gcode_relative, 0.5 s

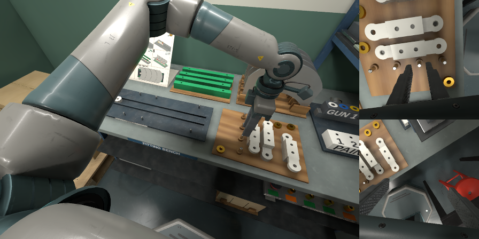R 419 -283 312, 7 -10 -99, -54 -84 4, 128. L 546 -36 76, 0 0 -100, -99 -12 0, 30. Base. Head 26 48. Camera 126 33 512, 61 29 -74, 43 -90 0

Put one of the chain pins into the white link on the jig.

T2 G91 G1 X0.5 Y2.2 Z-0.9
